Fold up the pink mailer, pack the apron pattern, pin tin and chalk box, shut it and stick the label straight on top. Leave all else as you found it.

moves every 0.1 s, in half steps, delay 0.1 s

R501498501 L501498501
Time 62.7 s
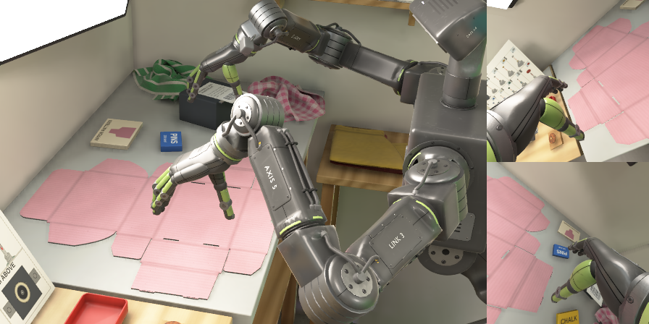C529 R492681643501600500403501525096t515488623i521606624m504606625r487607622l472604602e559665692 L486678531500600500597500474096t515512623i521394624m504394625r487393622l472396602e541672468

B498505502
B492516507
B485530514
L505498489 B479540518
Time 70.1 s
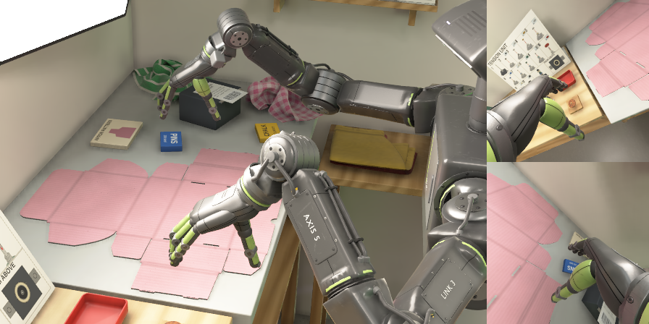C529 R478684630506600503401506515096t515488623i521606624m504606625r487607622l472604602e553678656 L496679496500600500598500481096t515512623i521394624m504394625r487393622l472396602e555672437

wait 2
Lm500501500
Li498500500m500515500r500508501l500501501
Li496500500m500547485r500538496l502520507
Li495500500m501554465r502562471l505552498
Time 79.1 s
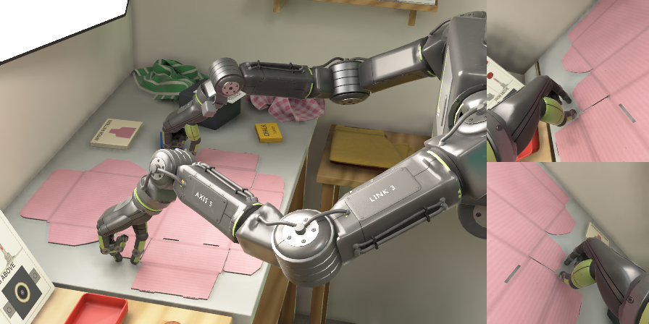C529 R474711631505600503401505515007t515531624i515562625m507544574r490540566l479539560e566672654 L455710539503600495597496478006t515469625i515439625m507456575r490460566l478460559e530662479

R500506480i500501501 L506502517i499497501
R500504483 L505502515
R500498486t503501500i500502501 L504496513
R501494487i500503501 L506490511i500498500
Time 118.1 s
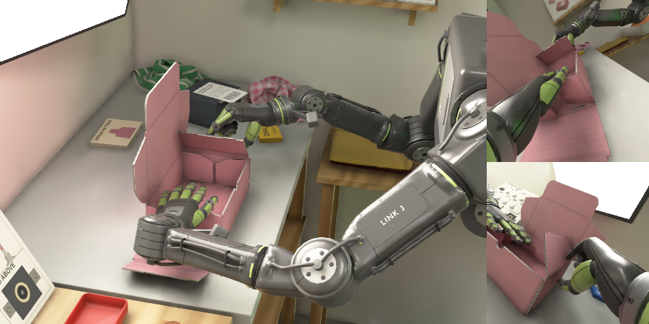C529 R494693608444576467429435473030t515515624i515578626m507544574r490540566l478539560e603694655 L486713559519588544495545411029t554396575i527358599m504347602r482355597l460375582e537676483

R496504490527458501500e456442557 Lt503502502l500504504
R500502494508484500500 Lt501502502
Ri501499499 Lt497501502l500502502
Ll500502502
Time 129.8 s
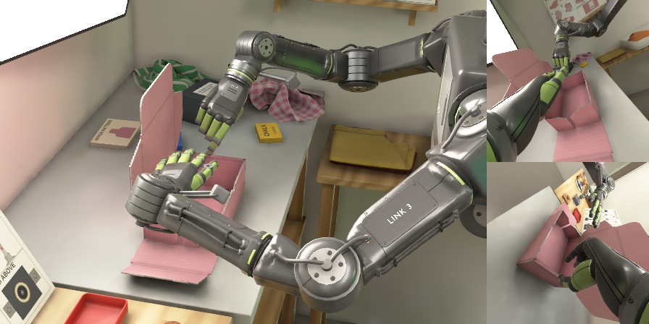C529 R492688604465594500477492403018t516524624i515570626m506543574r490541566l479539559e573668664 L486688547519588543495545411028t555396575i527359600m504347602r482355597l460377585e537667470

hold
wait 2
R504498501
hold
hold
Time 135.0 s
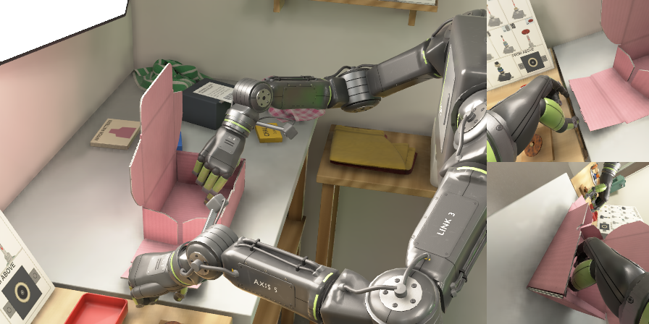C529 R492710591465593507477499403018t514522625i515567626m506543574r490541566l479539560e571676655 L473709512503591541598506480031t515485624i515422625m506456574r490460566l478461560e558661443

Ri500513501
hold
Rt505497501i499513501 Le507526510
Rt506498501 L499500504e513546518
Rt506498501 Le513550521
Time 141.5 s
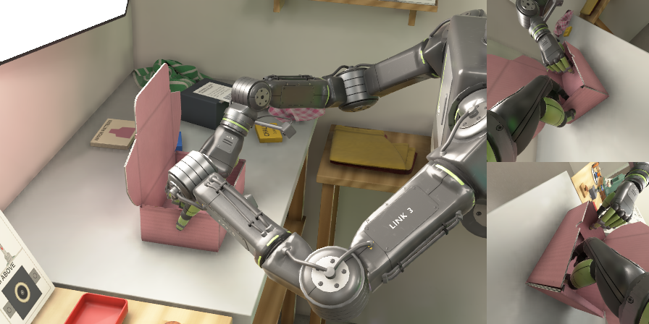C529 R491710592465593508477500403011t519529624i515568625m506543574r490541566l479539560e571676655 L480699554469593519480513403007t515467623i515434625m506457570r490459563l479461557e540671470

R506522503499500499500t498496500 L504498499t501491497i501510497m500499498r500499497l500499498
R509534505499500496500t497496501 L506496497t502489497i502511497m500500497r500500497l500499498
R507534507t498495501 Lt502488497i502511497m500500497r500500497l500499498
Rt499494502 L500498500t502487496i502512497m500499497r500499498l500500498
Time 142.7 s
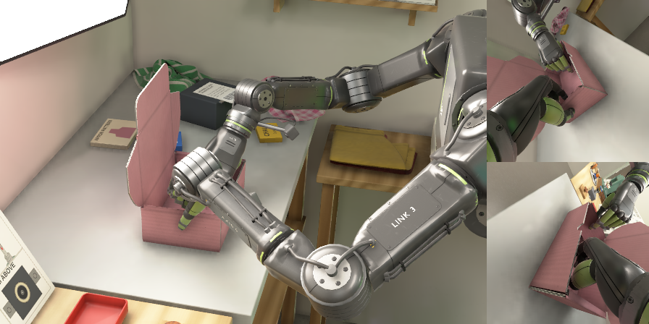C529 R493711591465593507477499403013t514528624i515568625m507543574r490541566l479539560e572677655 L481700554466593513480507402002t514464623i515438625m506456565r490458558l478459552e539670471

Rt502487502 L501534504486500500500t505478491i504522491
Rt502487501i501502500 L504540504484500499500t504478491i504524490
Rt503486501 L504544504483502498500t504478491m500500501
Ri502503501 L504540504t505477491i502524490
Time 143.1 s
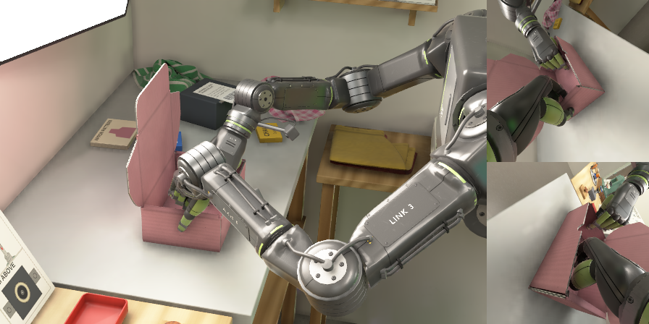C529 R492711591465593507477499403014t514527624i515568625m507543574r490541566l479539560e571677655 L481702553464593506481499402000t513463622i522441624m506456563r489458558l478458552e538669472

Rt503486502 L506534503493502496500t505476490m500500502
Rt503486502 Lt505474489i498521490
Rt504487502i501504501 Lt507473488i503522489
hold
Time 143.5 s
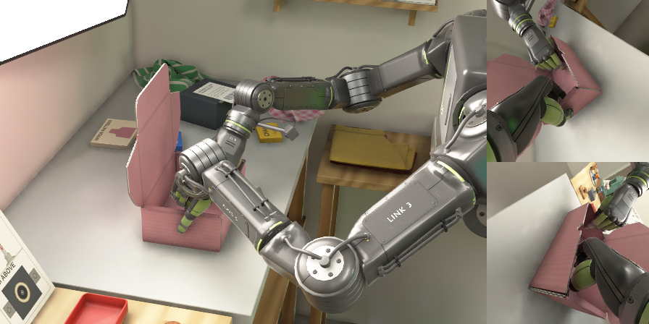C529 R492711591464593507477498403015t514525624i515568625m507543574r490541566l479539560e572677655 L482702554465593503481496402000t511464623i517444623m506455562r489458558l478458552e537669473

Lt508471487i505523488m500501502r500499499
Rt505486502i501505501 Lt508470486i504524487l500500499
L500524503t508469485i504525486
L501516501
Rt505485502 L501508501t509468484i505526485m501500501r500500499
Ri500506502 L503500503
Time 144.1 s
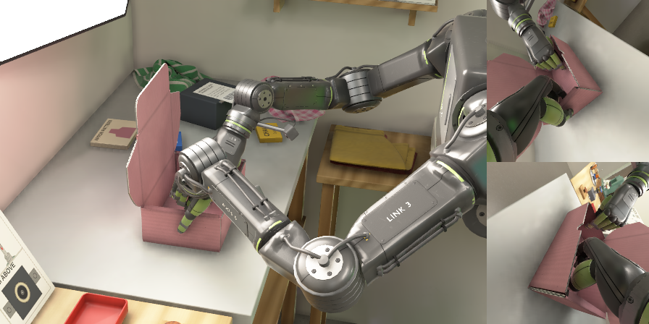C529 R492711591464593507477498403015t514525624i516568625m506543574r490541566l479539560e571677655 L482702554465594502481495402000t510464623i518444623m506455562r490457557l478458551e537669473

Rt505485502 L503498503
L503498503
Ri499508501
Rt505485501
Ri499509501
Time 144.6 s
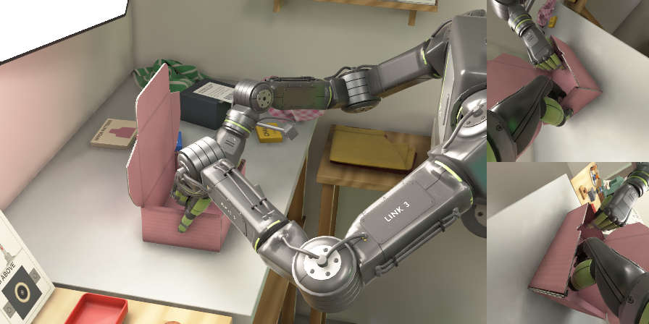C529 R492711590465593507478498403016t514525624i515567625m506543574r490541566l479539560e572677655 L482702553466594502480495402000t510463623i517444623m507454562r490457556l478458551e537669473

Rt506485502
Rt506485502i499509501 Lt508470486i505525486
Ri499510501 L501502501507500498500t507475489i504521489
Rt507484502 L501506499516500498500t507478492i503518492
L501512499520500497500t507480492i503516493
L500516497521500495500t507482493i503514494
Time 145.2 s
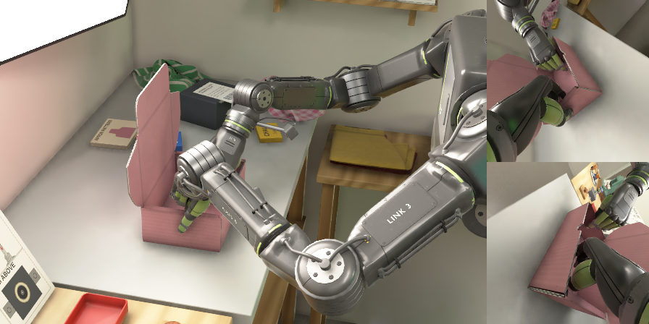C529 R492711591465593507477499403017t514525624i515570625m506543574r490541566l479539560e571677655 L482702553466594509481502402000t510464623i516444623m507454562r490457556l478458551e539670471

L499522496523502494500i502513494
L499528496521502493500t506483494
Rt508483501i500505501 L500532497i501511495
Rt508482501i500504501 L500538500499500499500t507483495i502510496
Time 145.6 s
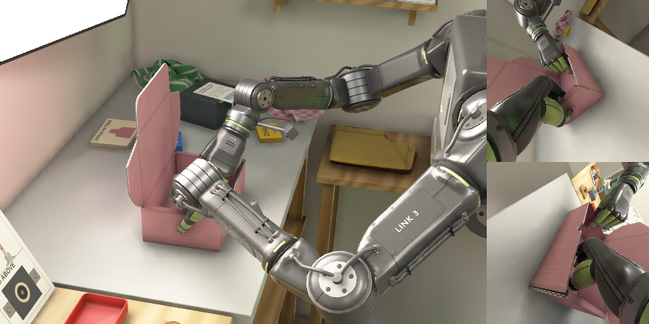C529 R492711591464593507477499403017t514526624i515572626m506543574r490541566l479539560e571677655 L482702554468592523481518404002t510466623i517445623m507453563r490457556l478458551e542673469

L501544501491500497500
Ri500504501 L501548501490502496500
L501552504490502496500i501509497
Ri500503500 L501556504489502497500t506483495i501508497
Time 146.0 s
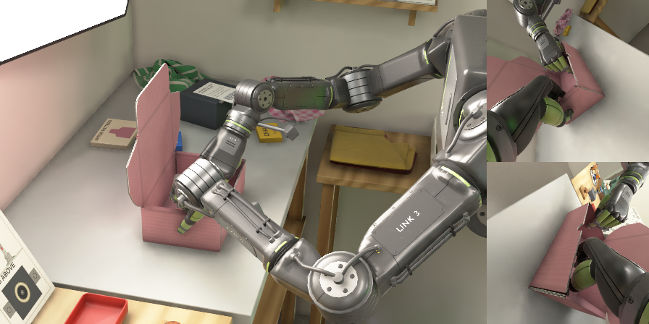C529 R492711591464593507477498403020t514523624i514571626m506543574r490541566l479539560e571677655 L482702554467592520481514403002t510466623i517446623m507453562r490457556l478458551e541673470

Rt508486501 L503556503
Rt508487502i501502501 Lm500501502
Rt508488502i501502501
Rt508489502
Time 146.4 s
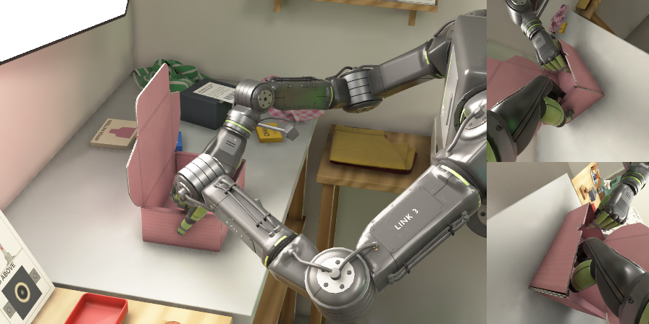C529 R492711591464593507477499403021t514522624i514571625m506543574r490541566l479539560e571677654 L482703554465593515481509402002t511468624i517448622m507454560r490457556l478458551e540672471

Ri501501500
Rt508490501
R500534511t508489501i501501500 L503548500t505484495i501504498
R502514507 L503528500t502493498i500502499m500500501
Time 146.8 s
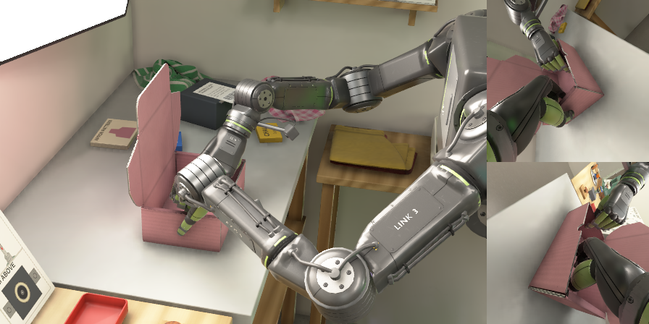C529 R492711591464593507477499403020t514522625i515571626m506543574r490541566l479539560e571677654 L482703554465593515481509402002t510468624i517449622m507454560r490457556l478458551e540672471

R504488501 L503504500t500501500i500499500
R503458500t507491501i501500500 L504496501t500503500i499497500
R500426500t499505499i500496499 L504494501t501504500i500496500
R501412504t496522497i501486497m500500498r500500498l500501498 L507476501t502508500i499488502m500502504r500501502l501502502
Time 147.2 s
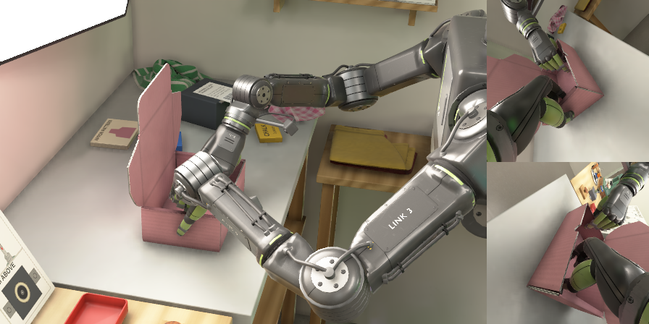C529 R492705591467594508477500403030t521513626i516572626m506543574r490541566l479539560e569673656 L482703555468594514480508402006t510471624i517446622m507454561r490457556l478458551e540672470

R502414510t495509499i500499500m499500500r500500501l500501500 L510450498t504507501i499487503m500502509r500502506l501503503
R506428525494516494500t498511497i501492498m500500499r499500500l500500499 L510428498t503504500i498489502m500502509r500501505l501501505
R511442546487538488500t498496500i499506501m500500501r500500501l500499501 L511418497501498499500t502500500i499494501m500500504l500500503
R517460563481554482500i499505501 L507432484500468486500t501499500m500500502r500500502l500500502
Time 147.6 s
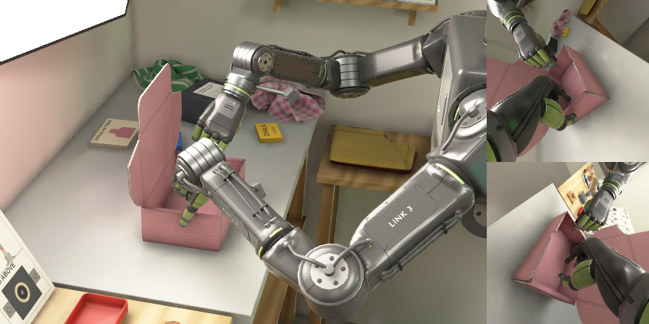C529 R493689595470595508469498405010t516529623i516563624m506543573r490541565l479539559e568668660 L483692554468593515480509402018t514477624i515432625m507456570r490459561l479461555e538667469

R520474572478562482500 L499456469501432470500m500500502r500500502l500500502
R521482576480564481500 L494468458503412462500i500499500r500500502
R521484576478564479500 L492470453505408460500m500500502r500500502l501500502
R515490551486544486500 L494480469504438473500m499500502r500500502
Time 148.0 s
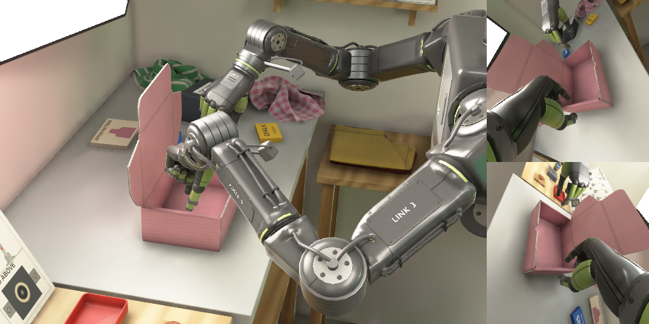C529 R497683611487599503429493430018t515524624i515570625m506543574r491541566l478539560e577667668 L483682546484599504532509406019t514477624i515430625m507456572r490459564l478461558e539663464

R509496520494518494500 L500490489501474490500l500500502
L501498499m500500502r500501501l500500501
Lm500500501
hold
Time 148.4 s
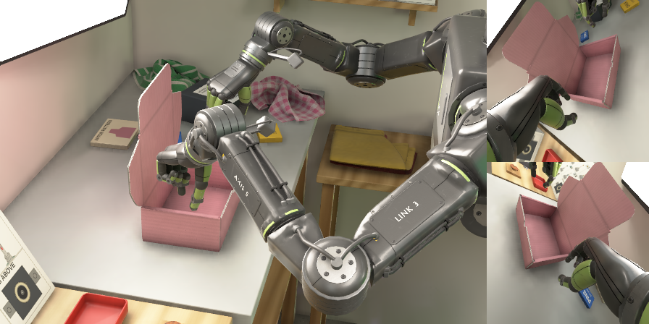C529 R499683615492600499420493441018t515524624i515570625m506543574r491541566l478539560e578667669 L483680544492600503551507414019t514477624i515429625m506457574r490459566l478461559e538662464

R501498499
hold
L506498500
hold
hold
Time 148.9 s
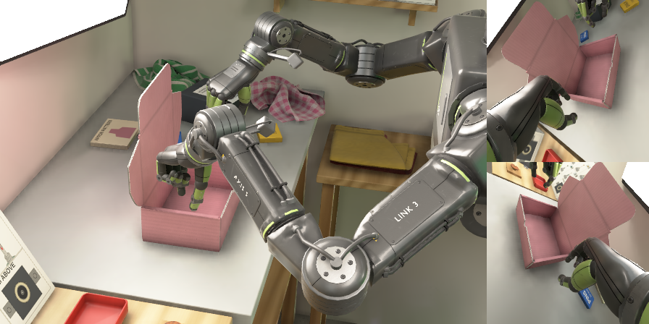C529 R498683615491600500420493441018t515524624i515570625m506543574r491541566l478539560e578667669 L483680544492600503551507414019t514477624i515429625m506457574r490460566l478461559e539662463

hold
Lt501501500i500499500
Lt500506501i500492502m500499505r500501503
Lt500518502i502480502m499491529r500503518l502504509
Lt500527500i503473500m498464547r498482546l500495534
Lt501528498i502476497m498441541r497443551l496465547
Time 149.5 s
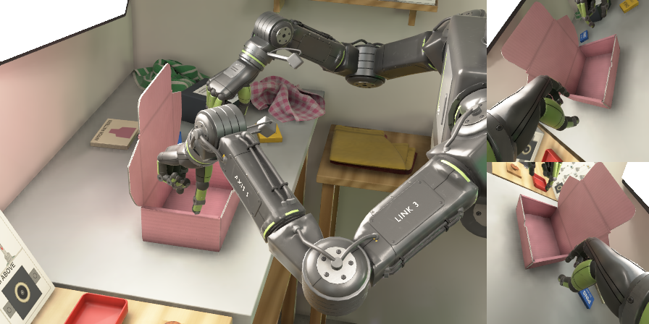C529 R498683615491600500420493441018t515524624i515570625m506543574r491541566l478539560e578667669 L483680544492600503551507414051t514494626i517409627m505447606r490461590l480465574e539663463

Li504485497m499448520r498438534l491435531
Lt500509498m500475502r500454508l492444508
L503496500m500491499r500481498l498472494
Lr500492498l500490495
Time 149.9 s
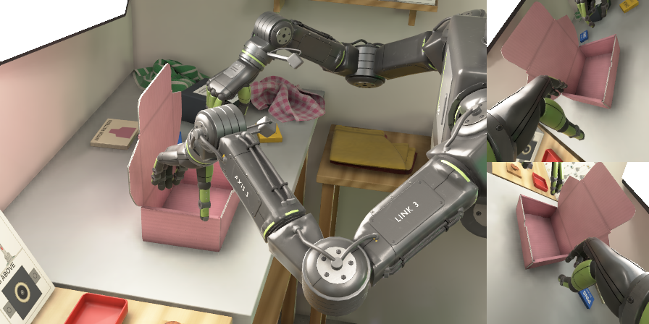C529 R498683615491600500420493441018t515524624i515570625m506543574r491541566l478539560e578667669 L483680544492600503551507414096t515512623i521394624m504397625r488398623l471402606e539663463

Ri500501500
Rt500495501i500507501m500501505r500499502 Lm500499500
Rt500484502i500515501m499504522r499498515l501498506
Rt500473501i501527500m497526543r498514542l501502528
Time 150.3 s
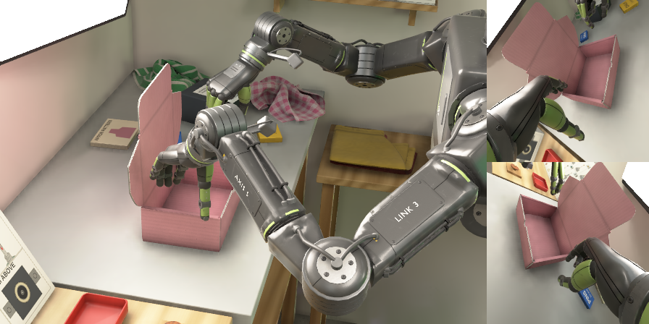C529 R498683615491600500420493441028t515517625i515578626m506543583r490539571l479538561e578667669 L483680544492600503551507414096t515512623i521394624m504394625r487393622l472396602e539662463

Rt500472498i505527498m497549542r497544552l497528546
Rt500480497i506516498m499557525r498559537l492557537
Ri504508498m501533507r499551512l492555515
Rm501517500r500523500l497537496
